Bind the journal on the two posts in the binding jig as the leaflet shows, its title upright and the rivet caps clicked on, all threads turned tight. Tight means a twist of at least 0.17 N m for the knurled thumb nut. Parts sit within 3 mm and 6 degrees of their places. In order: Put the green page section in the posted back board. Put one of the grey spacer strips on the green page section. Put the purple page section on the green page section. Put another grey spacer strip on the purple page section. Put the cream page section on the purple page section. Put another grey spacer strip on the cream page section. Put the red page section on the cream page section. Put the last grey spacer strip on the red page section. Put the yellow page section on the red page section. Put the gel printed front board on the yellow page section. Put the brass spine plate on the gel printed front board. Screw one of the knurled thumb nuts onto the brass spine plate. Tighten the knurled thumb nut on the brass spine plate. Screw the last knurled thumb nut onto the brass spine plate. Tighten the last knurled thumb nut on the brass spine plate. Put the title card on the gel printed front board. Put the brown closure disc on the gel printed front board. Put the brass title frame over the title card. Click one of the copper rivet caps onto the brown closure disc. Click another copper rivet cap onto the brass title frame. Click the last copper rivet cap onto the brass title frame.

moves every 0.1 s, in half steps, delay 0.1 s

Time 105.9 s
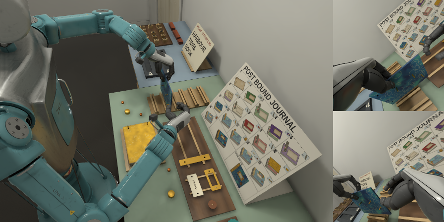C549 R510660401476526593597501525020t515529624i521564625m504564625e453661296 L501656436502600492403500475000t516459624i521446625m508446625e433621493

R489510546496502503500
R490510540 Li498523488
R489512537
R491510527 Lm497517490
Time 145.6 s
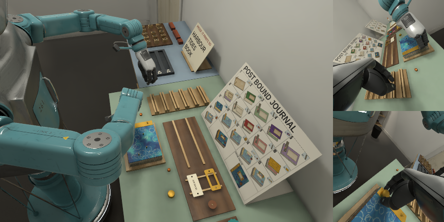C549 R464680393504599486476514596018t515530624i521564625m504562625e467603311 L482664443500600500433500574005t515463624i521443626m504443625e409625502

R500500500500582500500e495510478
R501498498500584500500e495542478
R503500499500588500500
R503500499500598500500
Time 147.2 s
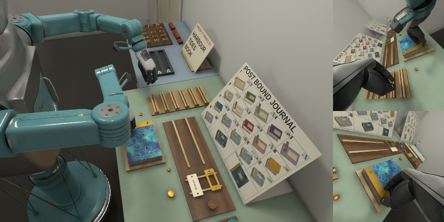C549 R464680393493599512553514417018t516530624i521564625m504562625e468614340 L482664443500600500433500574005t515463624i521443626m504443625e409625502

Rt500499500i500501500m500501500
R500498500t500499500i500501500m500502500
Rt500498500i500502500m500502500
Rt500498500i500502500m500503500
Rt500496500i500504500m500504500
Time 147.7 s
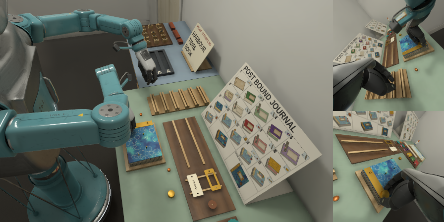C549 R464680393492599512553514417023t515527624i521567625m504564626e468614341 L482664443500600500433500574005t515463624i521443626m504443625e409625502

Ri500502500m500504500
Rm500504500
hold
Ri500501500
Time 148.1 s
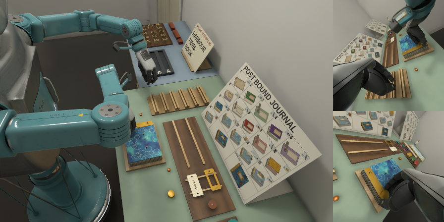C549 R464680393492599512553514417030t515524624i521569625m504569626e468614340 L482664443500600500433500574005t515463624i521443626m504443625e409625502

hold
hold
R500500500500494500500
R502500501500452500500
R502498501500408500500e506466469
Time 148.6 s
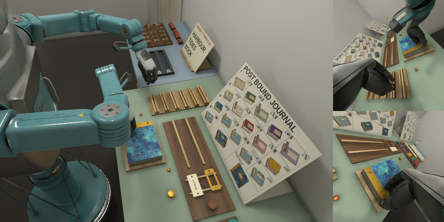C549 R464680393491599511564514425031t515524624i521570625m504570626e468613339 L482664443500600500433500574005t515463624i521443626m504443625e409625502

R502498501500384500500
R501500503500380500500e505462443
R501500503500378500500
R499500502500378500500e498472421
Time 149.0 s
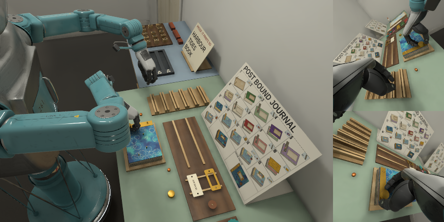C549 R464680393486599500599514499031t515524624i521570625m504570626e469605328 L482664443500600500433500574005t515463624i521443626m504443625e409625502

R499500502500380500500e494472420
R499500502502380501500
R499500502501384503500e488468446
R500500500501390503500
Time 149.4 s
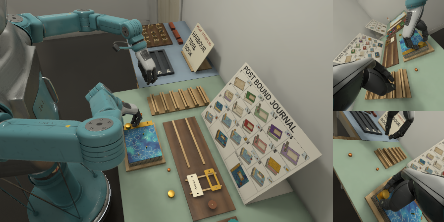C549 R464680393490599490571514568031t515524624i521570625m504570626e467599314 L482664443500600500433500574005t515463624i521443626m504443625e409625502

R499498502502404501500e491448496
R500498500502420501500
R502498501500430500500
R501500503500434500500e503512499
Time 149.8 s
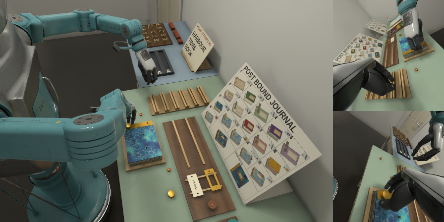C549 R464680393498599486514515598031t515524624i521570625m504569625e466590315 L482664443500600500433500574005t515463624i521443626m504443625e409625502

R501500503500432500500e508564479
R498502499501428503500e508592475
R499500497499422502500e504594491
R498500499500408500500
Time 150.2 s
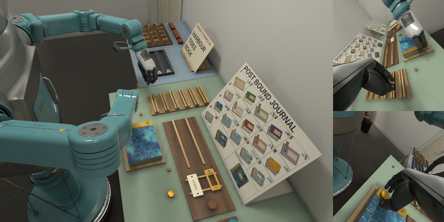C549 R464680393506599487458514590031t515524624i521570625m504569625e467606312 L482664443500600500433500574005t515463624i521443626m504443625e409625502

R498500499500390500500
R498502499500380500500
R498500499500378500500
R499500497501378498500e504506580
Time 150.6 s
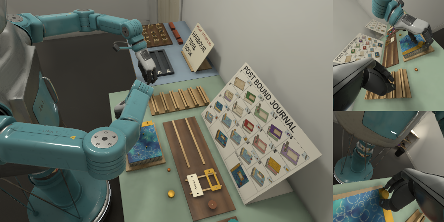C549 R464680393512599494409514540031t515524624i521570625m504569625e469614324 L482664443500600500433500574005t515463624i521443626m504443625e409625502

R499500497501378498500
R501500498499378497500e497492576
R503500499499378497500t500503500i500498500m500497500e495480571
R504502497499378497500t500506500i500495500m500495500e493472561
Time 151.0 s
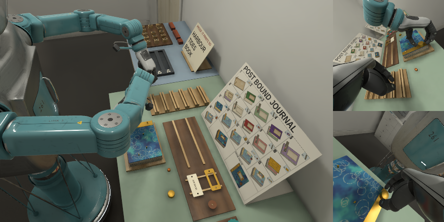C549 R463680393512599507411513456031t515524624i521570625m504569625e468612339 L482664443500600500433500574005t515463624i521443626m504443625e409625502

R504504497499384497500m500495500
R503504499498424499500t500505500i500495500m500495500
R502502501498470499500t500499500i500495500m500495500
Ri499500500m500495500
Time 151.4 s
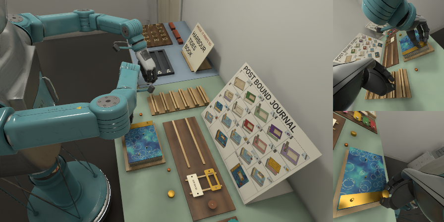C549 R464680393505599512458513410021t515528625i521565626m504564626e467610345 L482664443500600500433500574005t515463624i521443626m504443625e409625502

R500500500501508498500m500494500
R500500500501546498500t500502499i500497499m500499499e503502488
R499500502500592500500t500507499i500494499m500499499
R501500503500616500500t501511498i500492498m500498498e506512459
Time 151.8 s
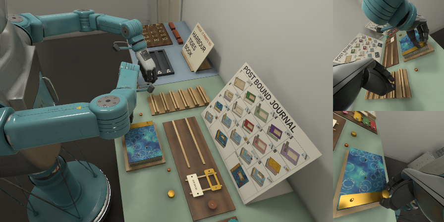C549 R463680393509599511440514421020t515527624i521564625m504561626e468611342 L482664443500600500433500574005t515463624i521443626m504443625e409625502

R501500503500622500500t501511497i500492498m500495498
R501500503500622500500e505506434
R501502503500622500500
R501500503500622500500t502510498i499493498e500496420
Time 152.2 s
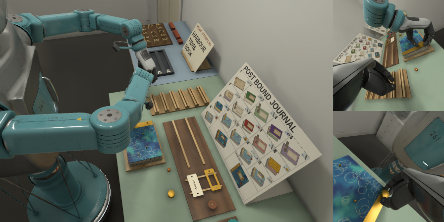C549 R464680393514599500401514495018t514529624i522563625m504561625e469612329 L482664443500600500433500574005t515463624i521443626m504443625e409625502

R502500501503622499500
R504500502503620499500e493480421
R503500499502616501500
R502500501502604501500e492456452
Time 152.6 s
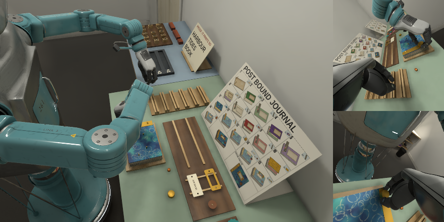C549 R464680393510599489433515573017t514529624i521563625m504561625e468609314 L482664443500600500433500574005t515463624i521443626m504443625e409625502

R502500501502592501500
R503500499500584500500
R501500498500582500500e495490482
R500500500500582500500e495530478
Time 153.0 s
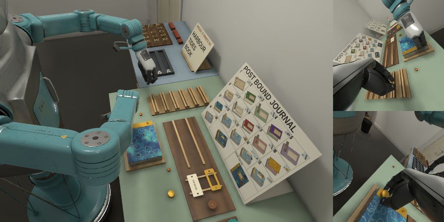C549 R464680393501599485492515599017t515529624i521563625m504560625e467602310 L482664443500600500433500574005t515463624i521443626m504443625e409625502

R501500498500584500500
R501500498501594498500t503510497m501497499
R501502498501604498500
R501500498500612500500
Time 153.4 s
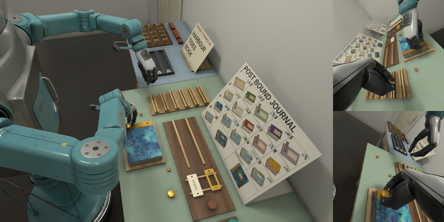C549 R464680393492599488553515584018t515529624i521563625m504561625e467610309 L482664443500600500433500574005t515463624i521443626m504443625e409625502

R501500498500618500500e511528565
R500500500498622499500
R500500500498622499500
R498500499498622499500e501526585
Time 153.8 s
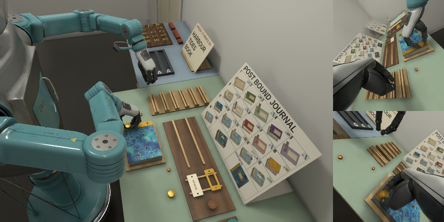C549 R464680393485599500599515504018t515529624i521563625m505561626e468617323 L482664443500600500433500574005t515463624i521443626m504443625e409625502

R497500496498622499500e501482589
R496500498498622499500e499476581
R496500498498620499500e495486566
R498500499497586501500e495494542
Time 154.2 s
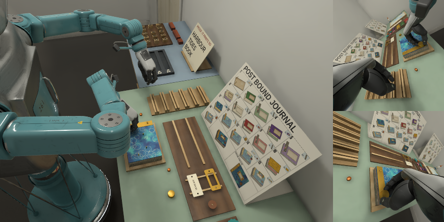C549 R464680393490599510574514434018t515529624i521563625m505561626e468614338 L482664443500600500433500574005t515463624i521443626m504443625e409625502

R500500500497540501500
R500498500t501504499i500497499m500499499
Rt500499500i500501500m500501500
hold
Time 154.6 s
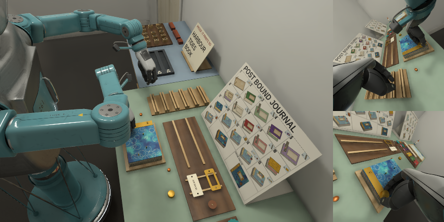C549 R464680393493599512553514416019t515528624i521563625m505561625e468614341 L482664443500600500433500574005t515463624i521443626m504443625e409625502

Rt500499500i500502500m500502500
Rt500498500i500502500m500502500
Rt500496500i500504500m500504500
Rt501495500i500505500m500507500
Rt501498500
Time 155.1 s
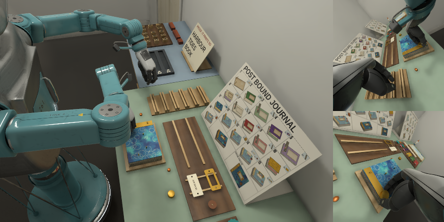C549 R464680393493599512553514416030t515523624i521568625m504567626e468614341 L482664443500600500433500574005t515463624i521443626m504443625e409625502

hold
hold
hold
R500500500500452500500
R502500501500402500500e506468465
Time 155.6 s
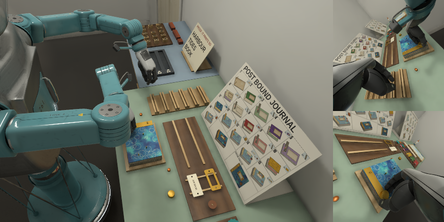C549 R464680393491599511563514424031t515524624i521570625m504570626e468613340 L482664443500600500433500574005t515463624i521443626m504443625e409625502

R502498501500380500500
R501498503500380500500e505462443
R501500503499380502500
R501500503499378502500e499470424
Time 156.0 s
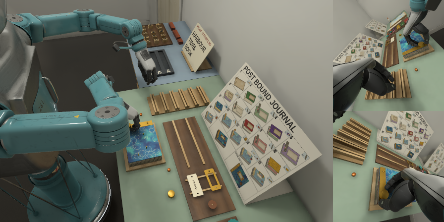C549 R464680393486599501598514488031t515524624i521570625m504570626e469605328 L482664443500600500433500574005t515463624i521443626m504443625e409625502

R499500502502378501500
R497500501502380501500e489472430
R498500499502384501500
R499500502501388503500e490460466
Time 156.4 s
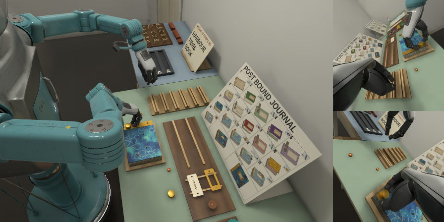C549 R463680393490599489572514568031t515524624i521570625m504570626e467599314 L482664443500600500433500574005t515463624i521443626m504443625e409625502

R499500502501404503500e492450494
R501500503502422501500
R502498501500432500500
R502500501500434500500e502508501
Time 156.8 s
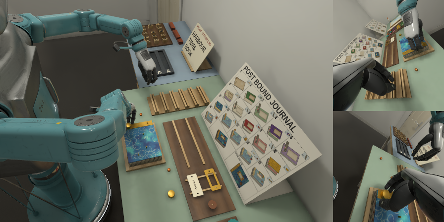C549 R463680393498599486514514598031t515524624i521570625m504570625e466591315 L482664443500600500433500574005t515463624i521443626m504443625e409625502

R501498503502430501500e506558483
R498500499502426501500e507588477
R498500499500424500500e504594491
R499502497498408499500
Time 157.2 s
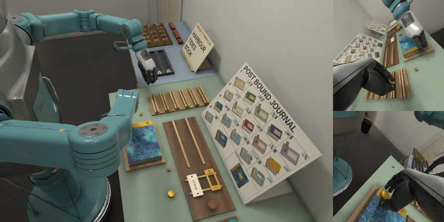C549 R464680393505599487465514592031t515524624i521570625m504570625e467606312 L482664443500600500433500574005t515463624i521443626m504443625e409625502

R499502497498390499500
R498500499500380500500
R498500499500378500500
R498500499500378500500
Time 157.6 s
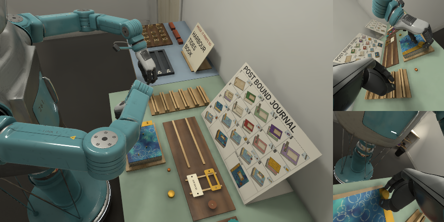C549 R464680393513599494409514540031t515524624i521570625m504570625e469614324 L482664443500600500433500574005t515463624i521443626m504443625e409625502

R500500500500378500500e500496582
R501500498499378497500
R504500497499378497500t500502500i500498500m500497500e495478566
R504502497499378497500t500505500i500495500m500495500e494474559
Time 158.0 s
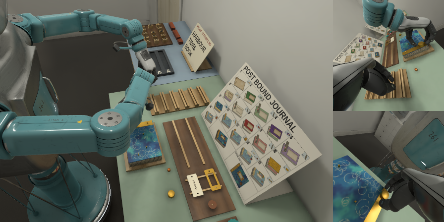C549 R463680393511599508417513446031t515524624i521569625m504569625e468612339 L482664443500600500433500574005t515463624i521443626m504443625e409625502

R503504499499384497500m500495500
R501504498498424499500t500505500i500495500m500495500
R501502498498470499500t500504500i500495500m500495500
Rt500499500i500495500m500495500
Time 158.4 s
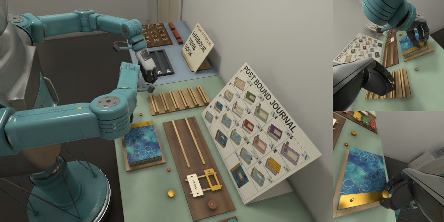C549 R464680393505599512458513410022t515528624i521565626m505564626e467610344 L482664443500600500433500574005t515463624i521443626m504443625e409625502

R500500500500508500500i500499500m500494500
R499500502500548500500t500505499i499498499m500499499e502502492
R498502504501592498500t500510498i499496499
R500502504501616498500t501513497i499493498m500499498e506512459
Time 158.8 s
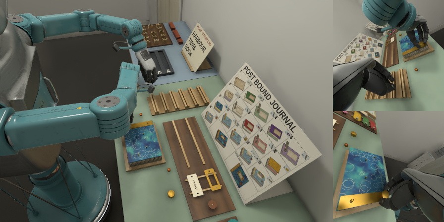C549 R463680393508599511439513422020t515527624i521564626m504561626e468611342 L482664443500600500433500574005t515463624i521443626m504443625e409625502

R501500503500620500500m500498499
R497502505502620501500i499492497m500495498e505508434
R498502504502620501500
R500500504503622499500e500496420
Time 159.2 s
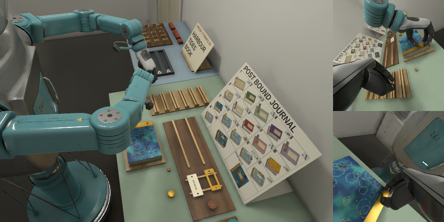C549 R464680393514599500401514496018t515530624i521562625m504562625e469613329 L482664443500600500433500574005t515463624i521443626m504443625e409625502

R503500504500622500500
R505500504500618500500e493480426
R505500503500616500500
R505500503503604499500e492454456
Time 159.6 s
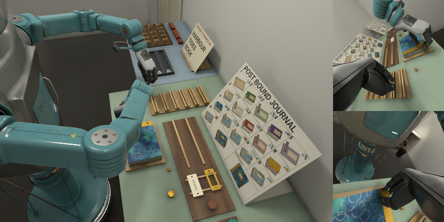C549 R463680393509599489433515573018t516530624i522562625m504562625e468609314 L482664443500600500433500574005t515463624i521443626m504443625e409625502

R506500501503590499500
R504500500501582498500
R504500500500582500500e495492482
R505500498500582500500e495532478
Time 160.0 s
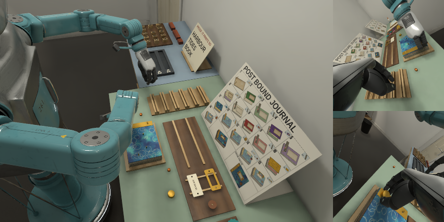C549 R463680393501599486492514599017t516530624i522562625m504562625e467602310 L482664443500600500433500574005t515463624i521443626m504443625e409625502

R505500498500584500500
R504500497498594499500
R504500497498604499500
R504500497501612498500
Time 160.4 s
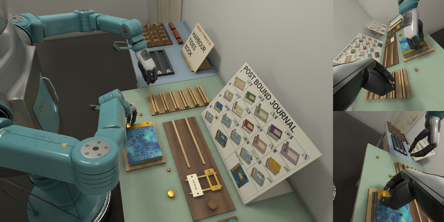C549 R464680393492599487553515584017t516530624i522562625m504562625e467610310 L482664443500600500433500574005t515463624i521443626m504443625e409625502

R504500497501618498500e510532558
R502500496501622498500
R502500496498622499500e506532580
R500500496498622499500e502522583
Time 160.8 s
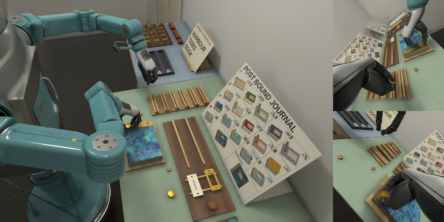C549 R464680393486599498598514515017t516530624i522562625m504562625e468617323 L482664443500600500433500574005t515463624i521443626m504443625e409625502

R497500496498620499500e501484587
R497500496498620499500e499478577
R497500496498620499500e496482564
R498500499498586499500
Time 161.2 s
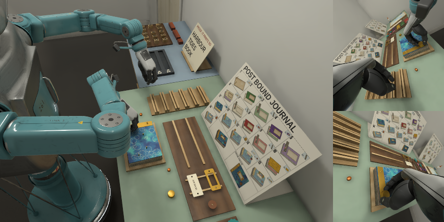C549 R464680393490599510566514427017t516530624i522562625m504562625e468615339 L482664443500600500433500574005t515463624i521443626m504443625e409625502

R500500500500538500500t500509498i499494499m500496499e497496516
Rt500504499i500497499m500498499
R500498500500500500500t501500500i500501500m500500499
Rt501499500m500501500
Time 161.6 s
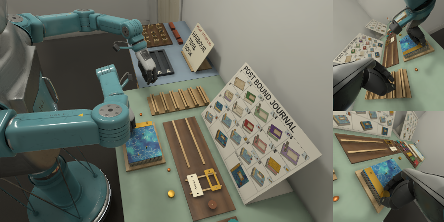C549 R464680393492599512553514416019t515529624i522563625m504563625e467614341 L482664443500600500433500574005t515463624i521443626m504443625e409625502

Rt501498500i500502500m500502500
Rt500498500i500502500m500502500
Rt500496500i500504500m500504500
R500500500i500504500m500505500
Ri500504500
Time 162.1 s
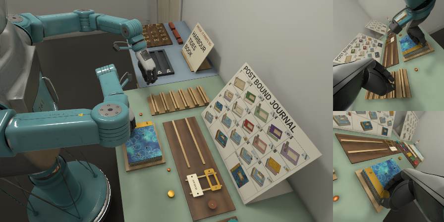C549 R464680393492599511553514416025t515526624i522566625m504566625e467614341 L482664443500600500433500574005t515463624i521443626m504443625e409625502

Rm500503500
hold
Ri499501500
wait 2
R500500500500452500500
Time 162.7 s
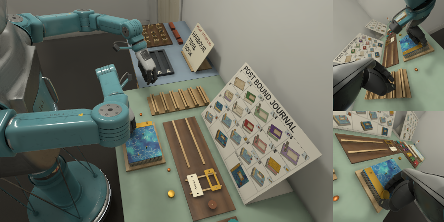C549 R464680393492599511553514416031t515524624i521570625m504570625e467614341 L482664443500600500433500574005t515463624i521443626m504443625e409625502

R502500501500402500500e507470466
R502498501500380500500
R501498503502380501500e505462438
R500500504502380501500i501498500
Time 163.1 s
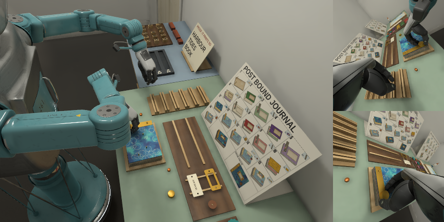C549 R464680392487599504593514467032t515524624i520573626m504570625e469607331 L482664443500600500433500574005t515463624i521443626m504443625e409625502

R499498511502378501500i502495500e498468430
R498500514504376502500i504495500e493470426
R494504517503376504500i505495500e491476431
R488508516502378505500e490476446
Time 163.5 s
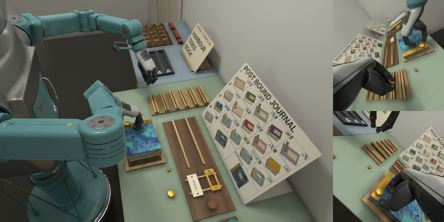C549 R465679391490599491586513549028t515524624i517570625m504564622e468600316 L482664442500600500433500574005t515463624i521443626m504443625e409625502

R485512513501382507500t499500500m500508504e491470472
R496502503503402504500i501500500m500502501e491450496
R500498500504420502500i499502500
R502500501502430501500
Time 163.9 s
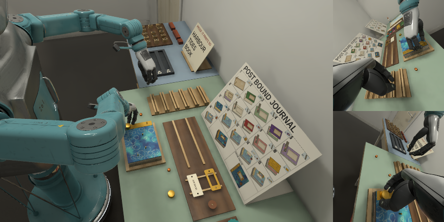C549 R463680393496599486526514595030t515524624i522568625m504570625e466592314 L482664443500600500433500574005t515463624i521443626m504443625e409625502

R501500503500432500500e503514499
R501500503500430500500e508564479
R498500499499428502500e508590475
R498500499500424500500e504594491
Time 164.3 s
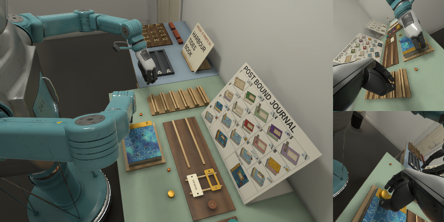C549 R464680393503599486477514596031t515524624i521570626m504570626e467601312 L482664443500600500433500574005t515463624i521443626m504443625e409625502

R498500499500408500500
R499502497500390500500m500499500
R498502499500380500500
R498500499500378500500
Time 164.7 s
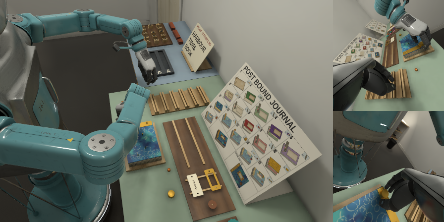C549 R464680393512599493414514550031t515524624i521570625m504570626e468613320 L482664443500600500433500574005t515463624i521443626m504443625e409625502

R499500497500378500500e503506581
R499500497498378499500
R501500498499378497500e497490576
R503502499499378497500t500502500i500497500m500497500
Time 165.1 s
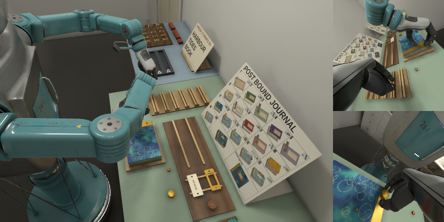C549 R463680393512599504404513476031t515524624i521570625m504569626e468614336 L482664443500600500433500574005t515463624i521443626m504443625e409625502

R503502499498378499500t500505500i500495500m500494500e492486558
R503504499497384501500i500495500
R503502499497424501500t500504500i500495500m500494500
R503502499498470499500t500504500i500499500m500494500
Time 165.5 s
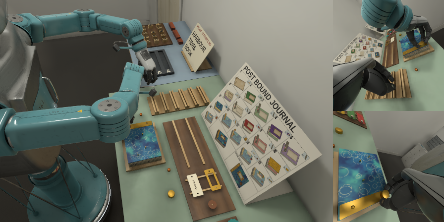C549 R463680393505599511453512413022t515528624i521566626m504564626e467612345 L482664443500600500433500574005t515463624i521443626m504443625e409625502

Rt500499500i500499500m500499500
R502502501501508498500t500504499i500497499m500499499
R501502503501546498500t501508498i500494498m500498498e503502490
R499502502500592500500t501511497i500493498m500497498
